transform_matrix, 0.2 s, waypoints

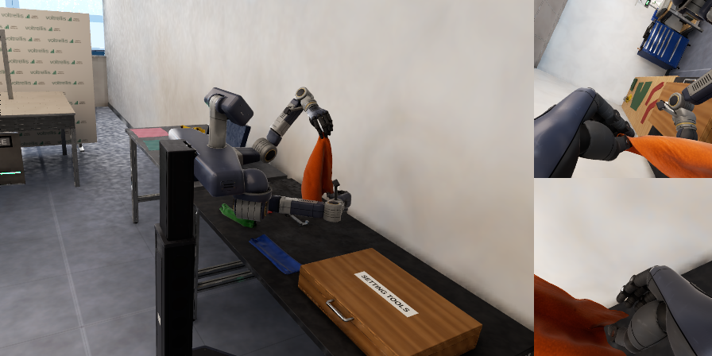R 584 16 1106, 12 98 -17, 99 -13 0, 32, tips 15 23 124, 21 71 125, 4 70 125, -13 71 122, -28 73 109. L 526 73 1353, 23 -55 -81, 41 80 -43, 0, tips 12 -39 125, 21 -48 125, 3 -49 126, -13 -47 122, -28 -49 110. Base. Camera -475 -1376 1799, 43 83 -35, 90 -43 8
right matrix: 0.023 0.992 0.124 0.584 0.170 -0.126 0.977 0.016 0.985 -0.002 -0.171 1.106; gripper: 0.032; thumb: 0.015 0.023 0.124; index: 0.021 0.071 0.125; middle: 0.004 0.070 0.125; ring: -0.013 0.071 0.122; little: -0.028 0.073 0.109
left matrix: -0.884 0.410 0.225 0.526 0.233 0.803 -0.549 0.073 -0.406 -0.432 -0.805 1.353; gripper: 0.000; thumb: 0.012 -0.039 0.125; index: 0.021 -0.048 0.125; middle: 0.003 -0.049 0.126; ring: -0.013 -0.047 0.122; little: -0.028 -0.049 0.110
base: 0.000 0.000 0.000

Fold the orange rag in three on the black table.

right matrix: 0.022 0.991 0.132 0.584 0.179 -0.134 0.975 0.021 0.984 0.002 -0.180 1.104; little: -0.027 0.073 0.109
left matrix: -0.884 0.411 0.225 0.526 0.234 0.803 -0.548 0.073 -0.406 -0.432 -0.805 1.353; thumb: 0.017 -0.061 0.116; index: 0.020 -0.038 0.121; middle: 0.005 -0.042 0.122
